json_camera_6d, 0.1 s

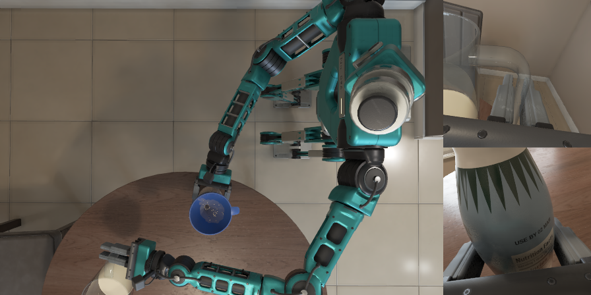R -39 180 1128, -19 92 34, -98 -20 0, 83. L -300 269 938, -97 -19 18, 18 -98 -8, 14. Camera 1249, 0 -1 -100
{"right": {"position": [-0.039, 0.180, 1.128], "rotation": [-0.069, 0.332, -0.941, -0.980, -0.201, 0.001], "gripper": 0.083}, "left": {"position": [-0.300, 0.269, 0.938], "rotation": [-0.190, 0.040, -0.981, 0.180, -0.981, -0.075], "gripper": 0.014}}

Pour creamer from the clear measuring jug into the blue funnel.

{"right": {"position": [-0.039, 0.180, 1.128], "rotation": [-0.068, 0.330, -0.942, -0.979, -0.202, 0.000], "gripper": 0.078}, "left": {"position": [-0.295, 0.257, 0.983], "rotation": [-0.201, -0.030, -0.979, 0.314, -0.949, -0.036], "gripper": 0.000}}
